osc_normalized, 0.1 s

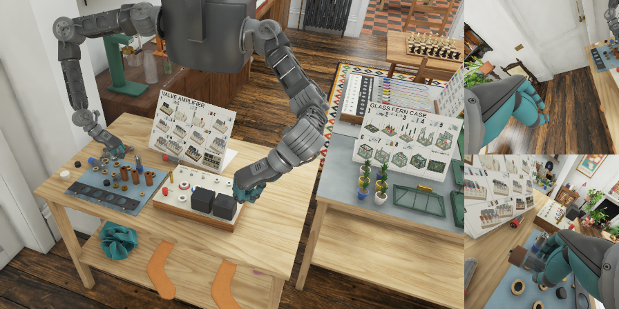R 255 -349 922, -12 0 -99, 2 100 0, 33, tips 15 23 124, 23 70 125, 6 70 125, -10 42 57. L 652 371 1290, 2 -5 -100, -49 87 -5, 4, tips 15 -33 124, 16 -61 125, 7 -43 74, -10 -40 66. Base. Camera 1247 519 1936, -74 -24 -63, -33 94 3

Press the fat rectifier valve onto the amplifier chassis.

[0.008, 0.031, 0.134, 0.000, -0.031, 0.025, 0.63, 0.000, 0.000, 0.000, 0.000, 0.000, 0.000, 0.000, 0.000, 0.000, 0.000, 0.000, 0.000, 0.000, 0.000, 0.000, 0.000, 0.000, 0.000, 0.90, 0.000, 0.000, 0.000, 0.000, 0.000, 0.000, 0.000, 0.000, 0.000, 0.000, 0.000, 0.000, 0.000, 0.000, 0.000]
